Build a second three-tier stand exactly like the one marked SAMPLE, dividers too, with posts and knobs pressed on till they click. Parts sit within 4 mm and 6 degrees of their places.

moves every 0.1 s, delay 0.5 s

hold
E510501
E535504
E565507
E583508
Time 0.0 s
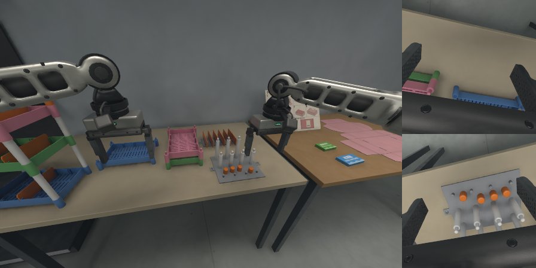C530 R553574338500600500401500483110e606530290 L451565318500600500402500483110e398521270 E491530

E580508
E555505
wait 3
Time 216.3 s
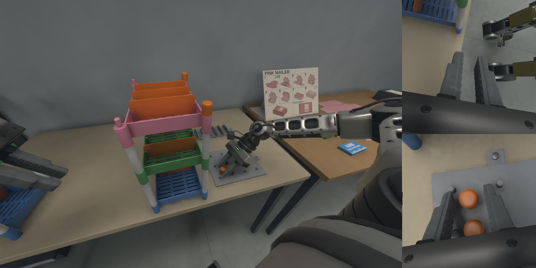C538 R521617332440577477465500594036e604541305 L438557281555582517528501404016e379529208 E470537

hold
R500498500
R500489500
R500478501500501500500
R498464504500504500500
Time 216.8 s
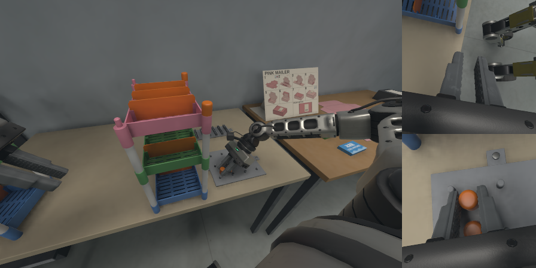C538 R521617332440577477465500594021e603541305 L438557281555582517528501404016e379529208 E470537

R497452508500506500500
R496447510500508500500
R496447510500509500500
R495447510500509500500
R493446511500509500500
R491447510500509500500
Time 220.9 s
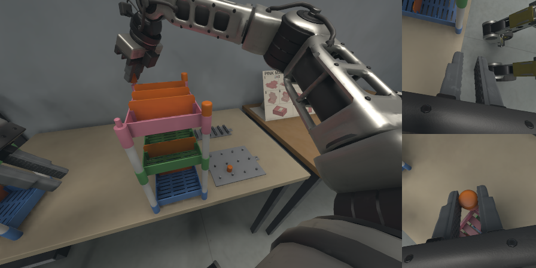C538 R445534357442577526541500591021e545509324 L438557281555582517528501404016e379529208 E470537

R500500500
R500496500
hold
hold
R500498500
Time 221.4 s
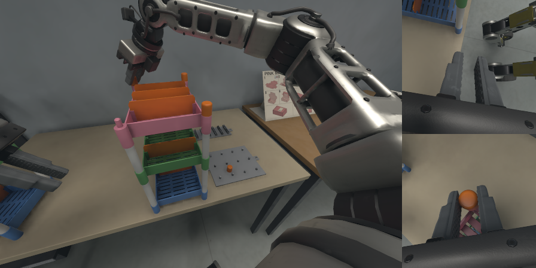C538 R445535357440575527541500591021e546510325 L438558281555582517528501404016e379529208 E470537

hold
hold
R500501500
R500503500500500500510
hold
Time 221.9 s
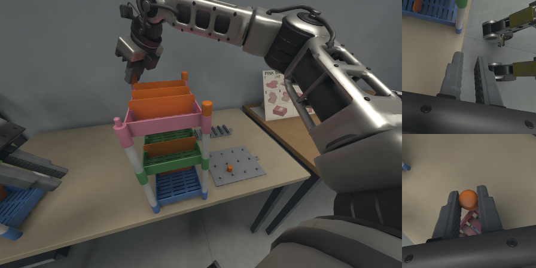C538 R445534357441576527541500591021e545509324 L438557281555582517528501404016e379529208 E470537

R501501499499500499500
R505491497
R512482495
R528481494
R543485495e540496495
R552490496
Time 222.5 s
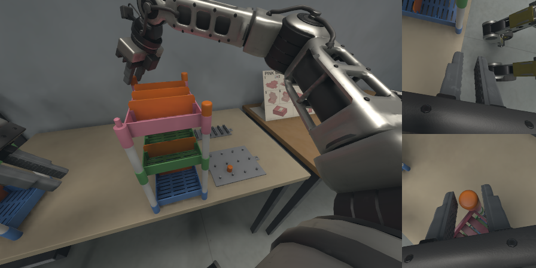C538 R445535357441576527541500591031e546509324 L438557281555582517528501404016e379529208 E470537

R554493495500500500505
R555496495
R555500495
R554509496
R551517498
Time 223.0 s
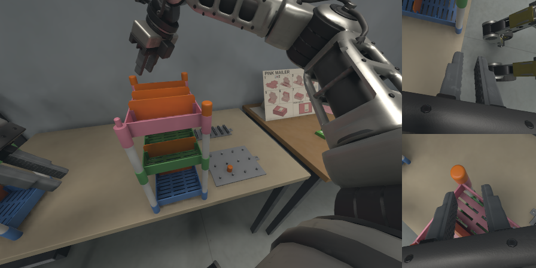C538 R460527354441577527541500591031e556507323 L438557281555582517528501404016e379529208 E470537

R545529500
R537540501
R529547500
R525549497
R525549494
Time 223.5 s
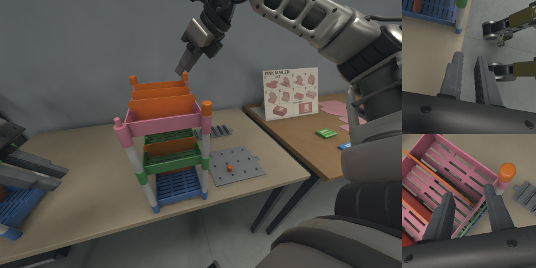C538 R489528352441576527541500591036e582514317 L438557281555582517528501404016e379529208 E470537

R526548491
R526547487
R527546485
R528544483
R529543481e518517463
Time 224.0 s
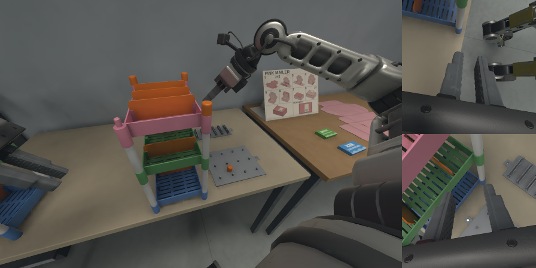C538 R507551352441576527541500591036e600529308 L438557281555582517528501404016e379529208 E470537

R529543481e516517462
R527543481
R523540483500498500500
R519535485499495499500
R512526490499494499500
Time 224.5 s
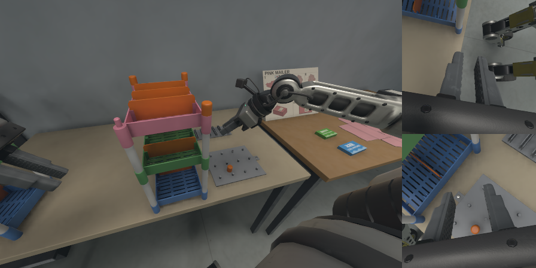C538 R522576344441576527541500591036e613539291 L438557281555582517528501404016e379529208 E470537

R506517494500495500500
R503509498500497500500
hold
hold
hold
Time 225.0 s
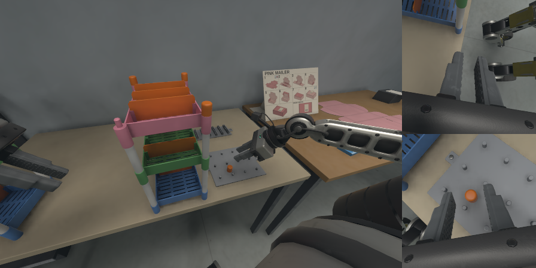C538 R535597335440577524537500593036e620544274 L438558281555582517528501404016e379529208 E470537

R495510501e498502507
R490520503
R488526505
R488528504
R489524503e491490527
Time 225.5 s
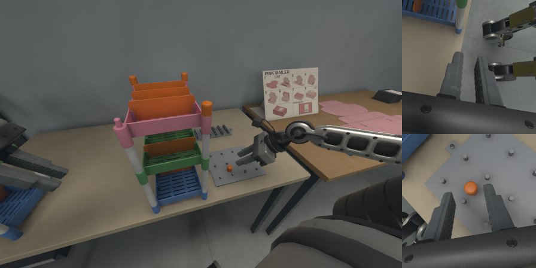C538 R536601334439577521533500594036e620544273 L438558281555582517528501404016e379529208 E470537

R492518502e491491522
R496510501
R498502501
hold
R500500500500500500464
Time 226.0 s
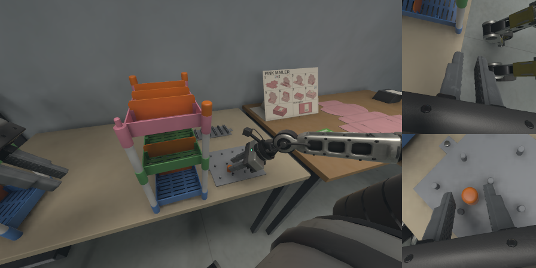C538 R530613336440577521533500594036e617543283 L438557281555582517528501404016e379529208 E470537

hold
hold
hold
R500498500
R500489500
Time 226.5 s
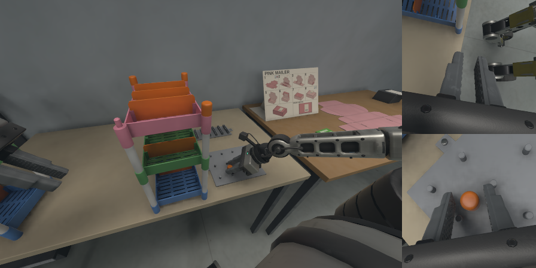C538 R528616336440577521533500594036e615540289 L438557281555582517528501404016e379529208 E470537

R500478500
R500465500
R501454501
R502449502
R501448502
R494449500e500503500
